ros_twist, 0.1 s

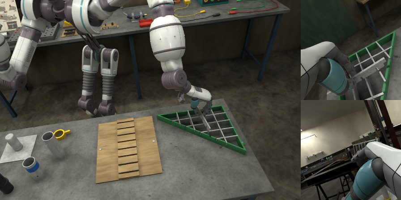R 659 30 488, 39 83 -41, 90 -23 38, 119, tips 21 -14 152, 30 130 154, 6 130 155. L 345 904 81, -2 5 -100, 55 -84 -5, 0, tips 22 -48 152, 33 -68 154, 9 -67 154. Base. Camera 1122 1021 890, -66 -32 -68, -37 93 -8

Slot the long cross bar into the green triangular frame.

right_twist: {linear: {x: 0.000, y: 0.000, z: 0.000}, angular: {x: 0.00, y: 0.00, z: 0.00}}
right_gripper: {position: 0.119}
right_thumb: {thumb_x: 0.000, thumb_y: 0.000, thumb_z: 0.000}
right_index: {index_x: 0.000, index_y: 0.000, index_z: 0.000}
right_middle: {middle_x: 0.000, middle_y: 0.000, middle_z: 0.000}
left_twist: {linear: {x: -0.007, y: 0.032, z: -0.034}, angular: {x: 0.00, y: -0.01, z: -0.10}}
left_gripper: {position: 0.000}
left_thumb: {thumb_x: 0.000, thumb_y: 0.000, thumb_z: 0.000}
left_index: {index_x: 0.000, index_y: 0.000, index_z: 0.000}
left_middle: {middle_x: 0.000, middle_y: 0.000, middle_z: 0.000}
cmd_vel: {linear: {x: 0.000, y: 0.000}, angular: {z: 0.00}}
